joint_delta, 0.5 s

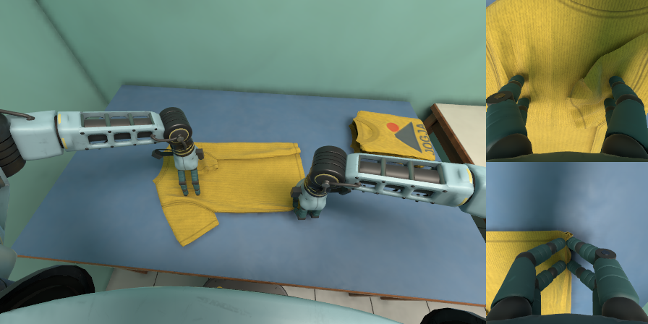R joints 72 48 -100 120 -113 76 68, 362 -144 16, 0 0 -100, -99 -14 0, 0, tips 18 -9 131, 19 7 132, -19 7 129, -19 -9 129. L joints 82 48 -107 103 -102 69 66, 446 201 16, 1 0 -100, 99 14 1, 112, tips 18 66 131, 19 -66 131, -19 -66 131, -19 66 131. Torso joints 702. Base. Head 6 56. Camera 123 7 590, 55 5 -83, 10 -100 0

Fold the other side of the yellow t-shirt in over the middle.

R510512507518511512498500t500532478i500456460m500464470r500537471 L499497500495505501496499t500499500i500499500m500500500r500498501
